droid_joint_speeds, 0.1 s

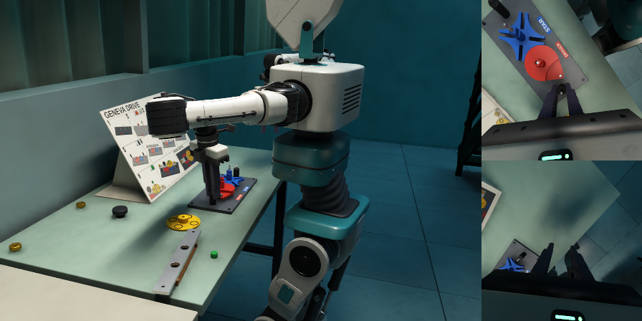R joints 112 60 -98 137 -74 90 -59, 299 -212 167, 0 0 -100, -70 -71 0, 42. L joints 91 69 -105 142 84 -74 -32, 274 210 49, -3 -14 -99, -97 26 0, 20. Torso joints 384. Base. Camera -387 1173 541, 48 -82 -31, -86 -51 3

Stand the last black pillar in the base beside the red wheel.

[0.00, 0.00, 0.00, 0.00, 0.00, 0.00, 0.00, 0.67, -0.01, 0.00, 0.00, 0.01, -0.01, 0.01, 0.00, 0.75, -0.001, 0.000, 0.000, 0.00]
